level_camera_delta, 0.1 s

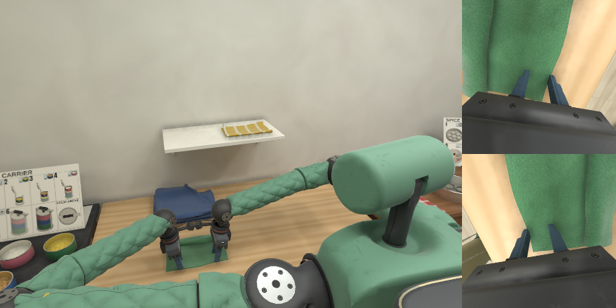R -81 831 880, -17 99 -4, -25 0 97, 38. L -220 832 844, 17 98 4, 26 0 -97, 38. Base. Camera 850, -1 41 91, 100 2 0

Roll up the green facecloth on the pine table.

R500503499 L500503499500500500497 B500500500
